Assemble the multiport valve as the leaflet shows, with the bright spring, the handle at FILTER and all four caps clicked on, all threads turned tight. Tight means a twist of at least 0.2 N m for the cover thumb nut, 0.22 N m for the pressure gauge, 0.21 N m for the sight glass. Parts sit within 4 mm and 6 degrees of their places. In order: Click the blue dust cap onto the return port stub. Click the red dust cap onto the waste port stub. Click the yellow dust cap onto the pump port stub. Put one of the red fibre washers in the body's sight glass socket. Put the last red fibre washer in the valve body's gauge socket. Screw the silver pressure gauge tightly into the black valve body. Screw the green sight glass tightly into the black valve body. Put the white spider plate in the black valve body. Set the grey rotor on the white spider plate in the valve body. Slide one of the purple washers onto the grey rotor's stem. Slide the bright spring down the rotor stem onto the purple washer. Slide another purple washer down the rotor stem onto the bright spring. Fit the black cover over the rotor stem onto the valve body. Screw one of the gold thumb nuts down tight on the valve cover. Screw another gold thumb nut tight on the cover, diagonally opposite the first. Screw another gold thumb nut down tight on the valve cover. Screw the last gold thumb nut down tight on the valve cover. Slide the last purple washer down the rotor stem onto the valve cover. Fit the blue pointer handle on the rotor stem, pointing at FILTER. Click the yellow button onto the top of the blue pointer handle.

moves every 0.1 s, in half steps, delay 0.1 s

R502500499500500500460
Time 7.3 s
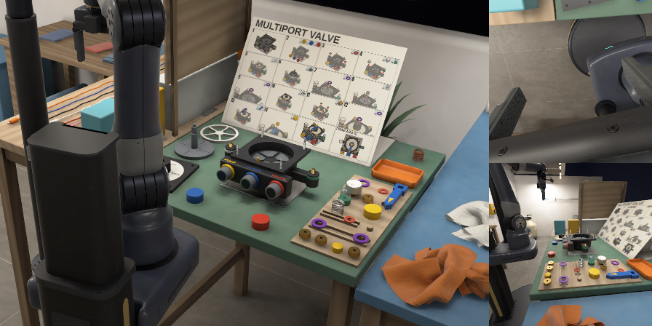C528 R422627608500600500595500468110e455578532

R507506502503508501460
R516518503506518504460
R532536505509536512465
R550558509513558517500
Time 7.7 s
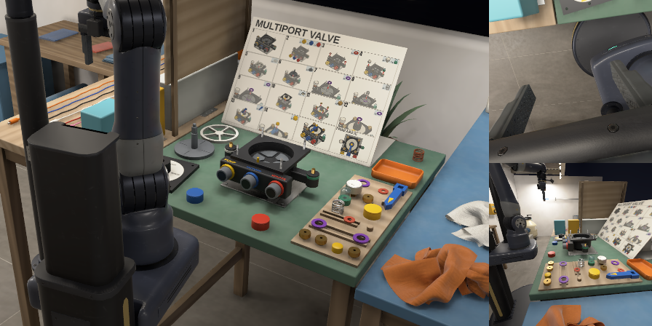C528 R424630608498600503591503459082e456578530

R564572511517574522500
R568580511517580528500
R569582513514582531500
R569580515511580534500
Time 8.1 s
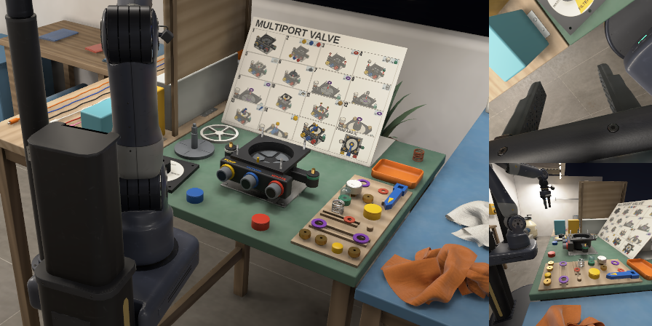C528 R437647610485597518554524419061e454580518

R571580512508580540500
R573582512505580543500
R571584514502576546500
R571584514499574549500
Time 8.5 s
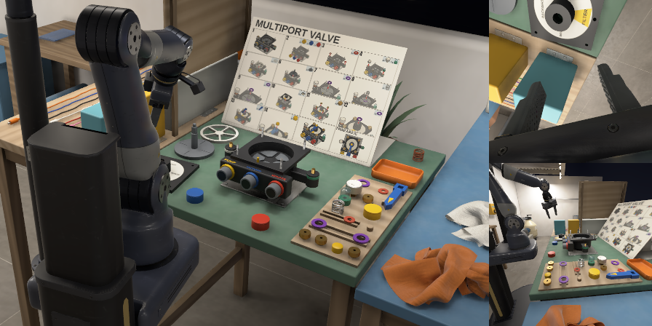C528 R451664613472589536490534407061e445581517

R571580512495570551500
R568576511495564551500
R558566508495554544500
R547554506495544538500
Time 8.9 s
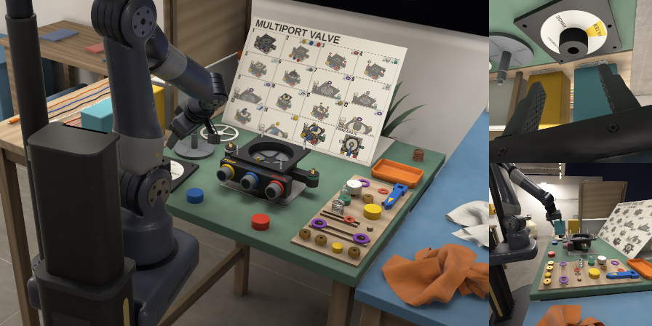C528 R466681616462577550436517425061e449578537

R534540505494532530500
R523526504496518518500
R511512502499510509500
hold
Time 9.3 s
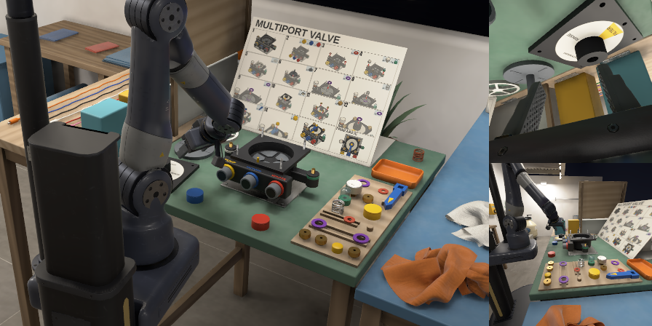C528 R472689617458571556420501439061e462579550

hold
R500500500
hold
B496497500
B485490500
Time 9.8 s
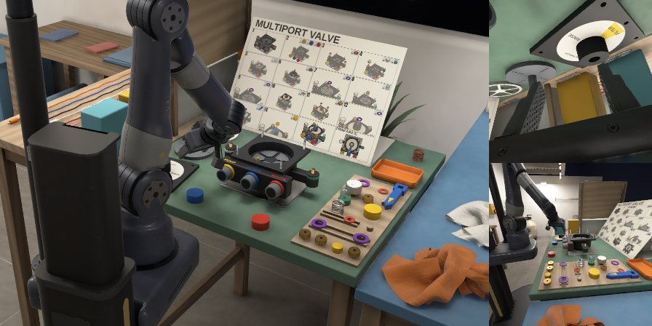C528 R472689617458571557420501440061e462579551

B472482500
B466478500
B470479500
B481487500
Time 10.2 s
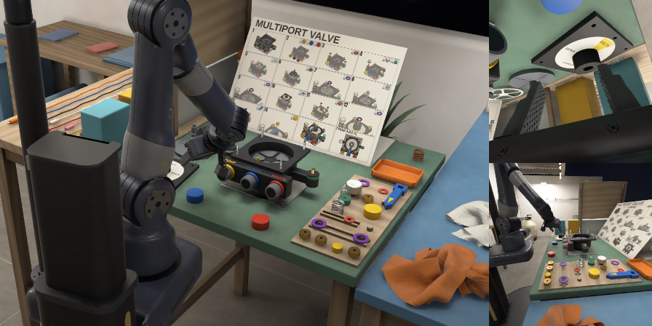C528 R475689605458571557420501440061e465579539

hold
hold
hold
hold
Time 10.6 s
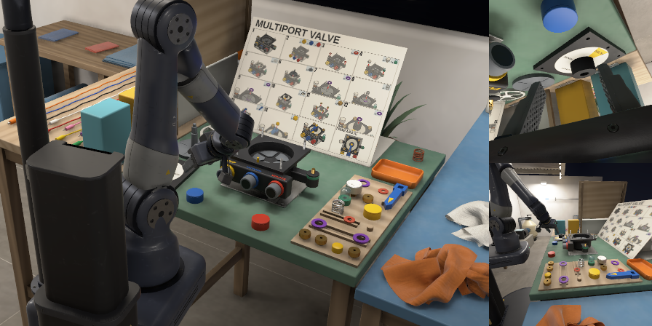C528 R477689599458571557420501440061e467579533

hold
hold
hold
R497518503500500500495
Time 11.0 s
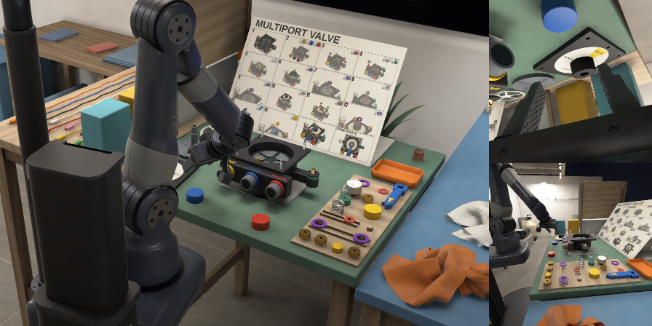C528 R477689599458571557420501440061e467579533

R495536504
R493550505
R491556505
R491560505498500501500
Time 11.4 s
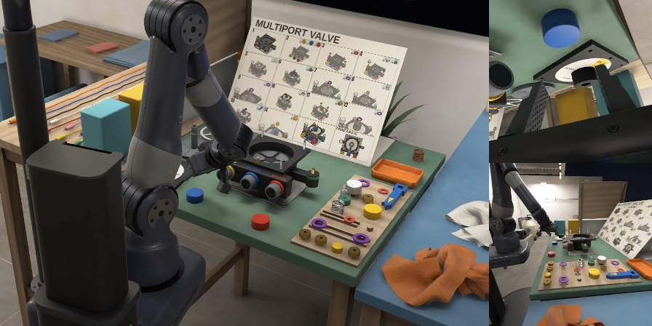C528 R476697600458570557420501440056e472580539

R493560505
R497556503
R498550501
R498536501
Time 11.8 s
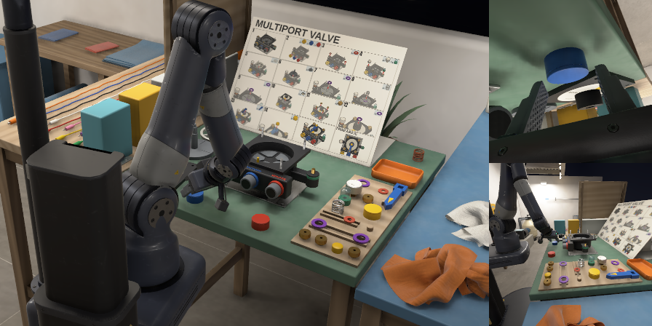C528 R475709600458571557420500440056e484586550

R498522501
R499510503
R499508503499500498460
R499508503499498498460
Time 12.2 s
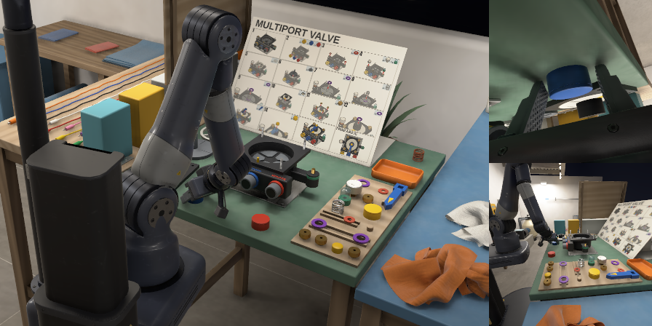C528 R475712600457570557420500440056e488589555

R499508503499498498460
R499508503499500498460
R500508504499502498490
R500508504497500499490
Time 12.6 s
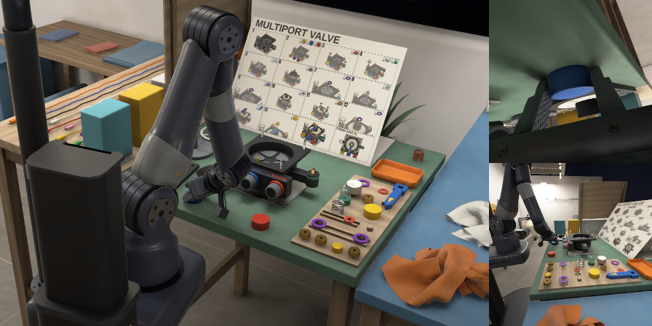C528 R475712600457570557420500440044e488589555

R500508504497500499490
hold
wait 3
R500490504
R501472504502498495500
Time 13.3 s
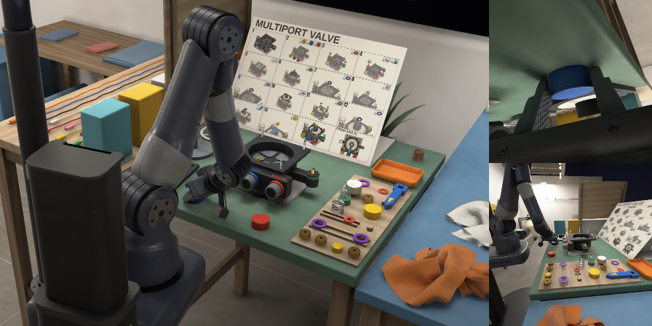C528 R475712600457570557420500440044e488589555

R517458500522482473500
R537456495541464449500
R552464491550454433500
R558476489551450424500
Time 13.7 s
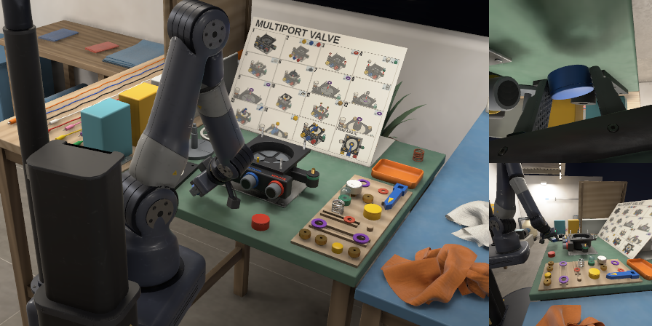C528 R481704599465569564436532430044e482584546

R561484486549452418500
R561486486544454418500
R561490486539456415500
R559496487536458412500
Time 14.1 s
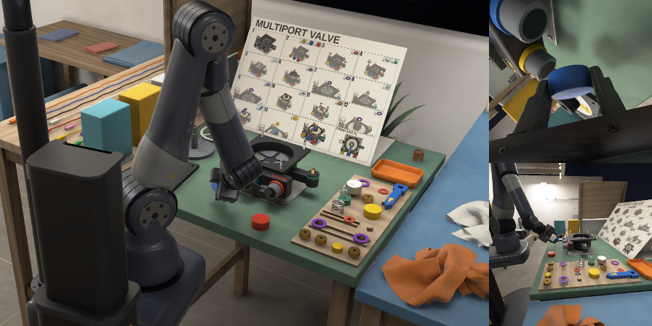C528 R494700596480561577497578437044e485584540

R549504488530466421500
R535510491523472436500
R522514496515482454500
R511514500509490471500
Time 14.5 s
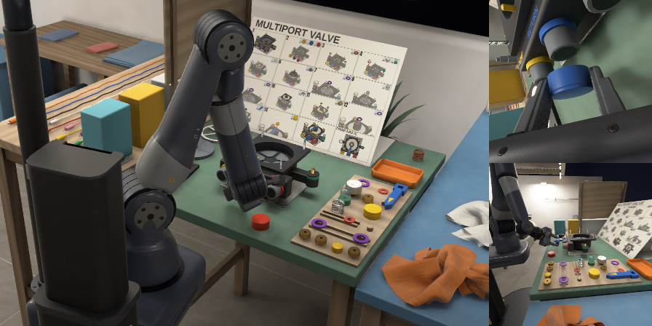C528 R504701593491552585552575459044e494587538

R503510501503496486500
hold
hold
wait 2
R498502505
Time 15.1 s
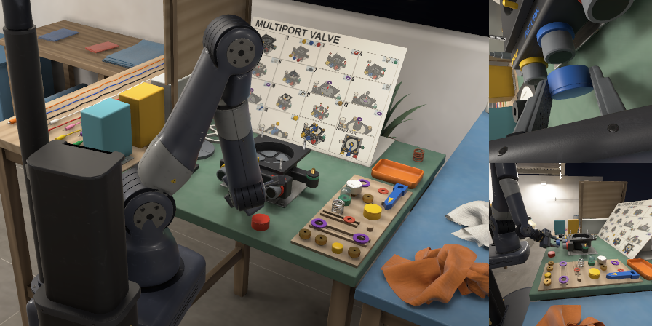C528 R505702592494550586560571463044e499589538

hold
hold
R499500503
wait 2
R502500510502498499500
R506498515503498497500
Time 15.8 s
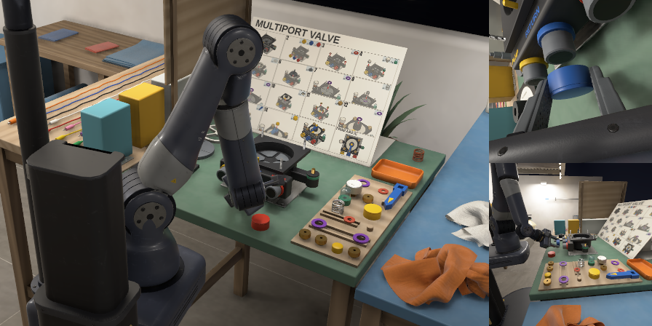C528 R505702593494550586560571463044e499589539

R506496515503500497500
R503496514504502499500
hold
R502502506
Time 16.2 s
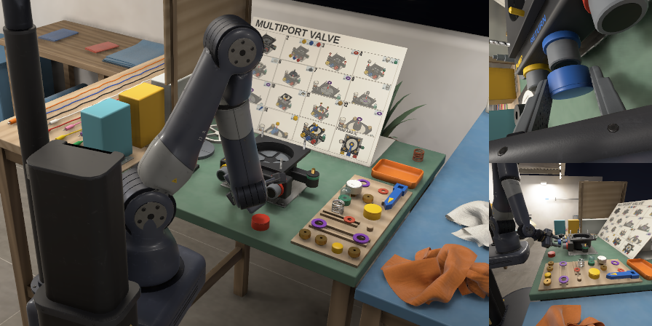C528 R506701596494548587561571465044e499590540

R503502509
R506500517
R510500522
R513500523
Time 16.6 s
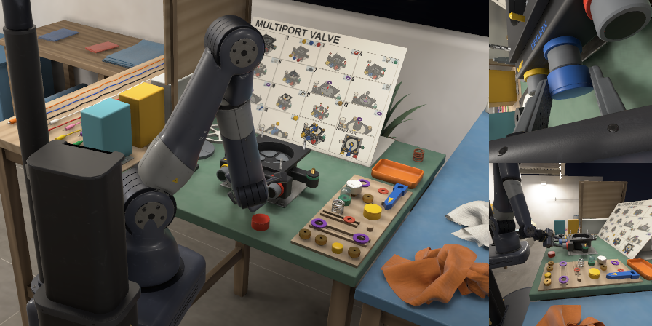C528 R507701597494548588561571465044e499590541

R515502529
R508502521
R506504515
R506504517
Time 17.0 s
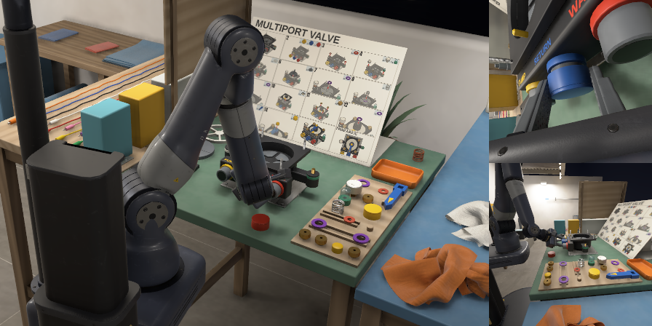C528 R510701601494548588561571465044e499591543

R506504517
hold
hold
R504504511
R500502506
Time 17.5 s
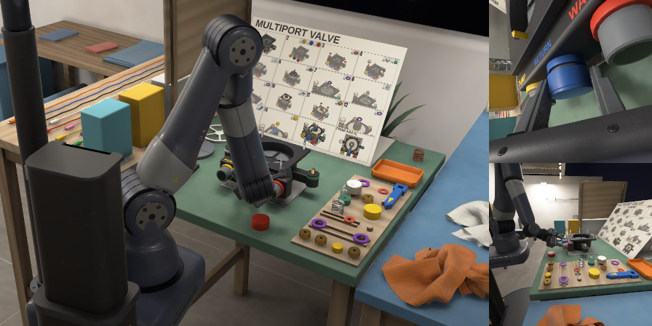C528 R510701601494549587561571465044e499591543

R497502503
R496500500
hold
R496500500
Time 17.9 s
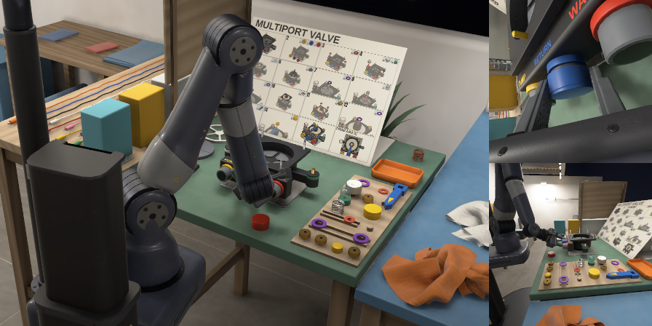C528 R510701601494549587561571465044e498590543

hold
hold
R496500500502500499510
hold
hold
